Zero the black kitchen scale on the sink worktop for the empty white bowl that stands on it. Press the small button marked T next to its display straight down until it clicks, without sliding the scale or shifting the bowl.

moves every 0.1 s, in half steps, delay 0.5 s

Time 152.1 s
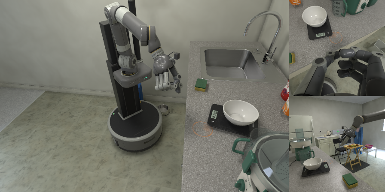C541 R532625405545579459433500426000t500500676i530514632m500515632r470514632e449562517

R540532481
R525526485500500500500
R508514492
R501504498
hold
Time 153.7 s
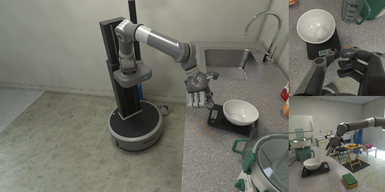C541 R567643391542583463434500425000t500500676i530514632m500515632r470514632e468580486

R498522501e494506491
R498518499
R501516502
R501512502
hold
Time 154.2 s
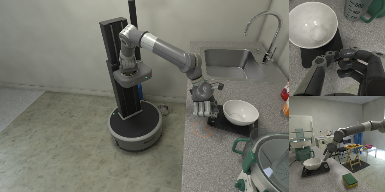C541 R572655389542583464434500425000t500500676i530514632m500515632r470514632e472585482

hold
R498486501
R496464501
R491438506
R485424514
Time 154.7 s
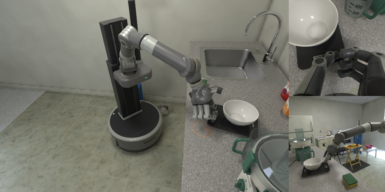C541 R572659389542583463434500425000t500501676i530514632m500515632r470514632e471586481

R477422521
R470426527
R461434533
R458442538
R462456535e468472535
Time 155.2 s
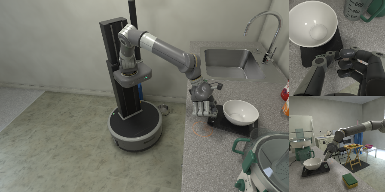C541 R571652390542583463434500425000t500501676i530514632m500515632r470514632e471584483

R470470527
R483488513
hold
R500502500
hold
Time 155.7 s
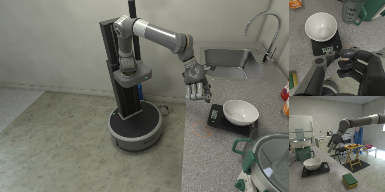C541 R562632398542583463434500425000t500501676i530514632m500515632r470514632e464574494

hold
hold
Rt500495502i500501505m500501505r500501505
Rt500473508i500512525m500511525r500512525
Rt500444509i500541544m500540544r500541544
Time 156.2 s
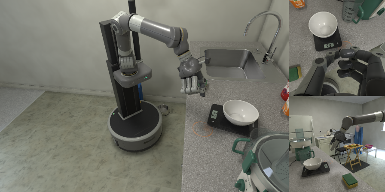C541 R558629401542583463434500425000t500501676i530514632m500515632r470514632e460571498

Rt500431504i500560539m500560539r500560539
Rt500439497i500562518m500562519r500562518
Rt500457492m500538502
Rt500472491
Ri500505499m500504499r500505499
hold
